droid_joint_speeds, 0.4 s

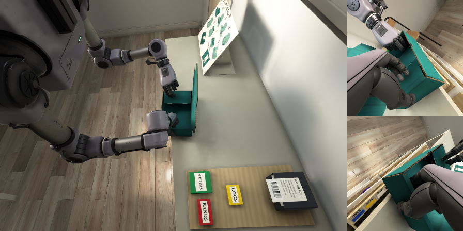R joints -11 -1 111 -156 86 75, 354 -102 829, 36 -20 -91, -12 96 -25, 3, tips 16 36 124, 21 56 124, 5 52 122, -12 43 56, -28 40 50. L joints -8 11 110 -130 82 86, 366 114 880, 33 -5 -94, 5 100 -4, 40, tips 15 -20 125, 23 -78 126, 5 -73 125, -11 -40 66, -27 -38 60. Torso joints 673. Base. Camera 389 -488 1559, -3 55 -83, 100 -6 -8

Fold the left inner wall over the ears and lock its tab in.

[0.00, 0.00, 0.00, 0.00, 0.00, 0.00, 1.00, 0.000, 0.000, 0.000, 0.000, 0.000, 0.000, 0.000, 0.000, 0.000, 0.000, 0.000, 0.000, 0.000, 0.000, 0.000, -0.04, -0.04, -0.25, 0.11, -0.17, -0.23, 0.59, 0.000, 0.000, 0.000, -0.001, 0.011, -0.003, 0.000, 0.000, 0.000, 0.000, 0.000, 0.000, 0.000, 0.000, 0.000, 0.000, 0.000, 0.000, 0.000]
